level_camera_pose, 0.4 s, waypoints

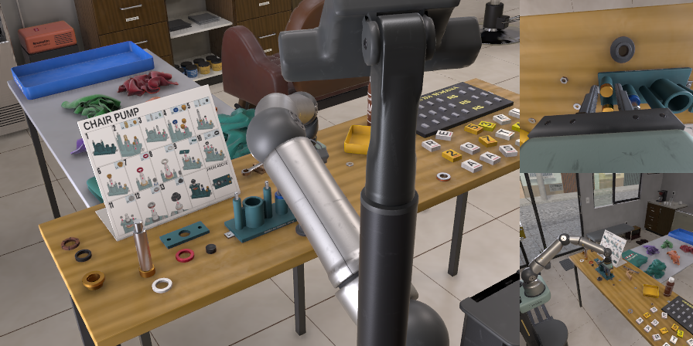R 57 799 1255, 0 100 0, -85 0 -53, 32. Base. Camera 861, -3 51 86, 100 6 0
R514700564500600500415500447032 B500500500

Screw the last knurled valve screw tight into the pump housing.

R514700564500600500486500401032
